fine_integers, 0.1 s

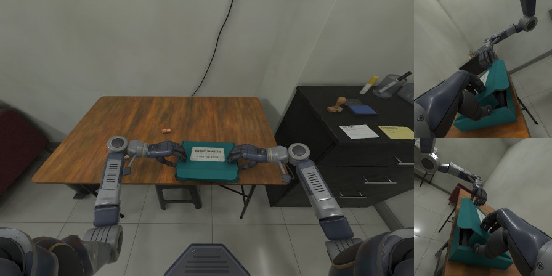R 456 -121 83, 8 53 -84, 25 81 53, 40, tips 15 20 124, 21 74 126, 4 74 125, -12 74 121, -28 76 110. L 467 122 85, 3 -53 -85, -16 83 -53, 39, tips 15 -20 125, 21 -73 125, 4 -74 125, -12 -75 122, -28 -77 109. Base. Head 0 48. Camera 112 0 638, 67 0 -74, 0 -100 0
45627,-12083,8347,4080,29832,8799,3968,1495,1958,12445,2111,7431,12565,428,7421,12513,-1231,7437,12119,-2802,7625,10963,46707,12219,8452,2563,-29901,8596,3910,1539,-1951,12467,2092,-7290,12524,403,-7432,12533,-1240,-7488,12150,-2776,-7700,10934,0,0,0,5,8383

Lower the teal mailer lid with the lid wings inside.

45578,-12089,8315,4077,29833,8795,3952,1485,1973,12445,2108,7331,12559,429,7429,12509,-1227,7444,12115,-2799,7644,10962,46699,12297,8645,2552,-29905,8577,3942,1554,-1972,12463,2153,-7269,12518,404,-7469,12531,-1237,-7493,12147,-2771,-7717,10933,5,0,0,-21,8390
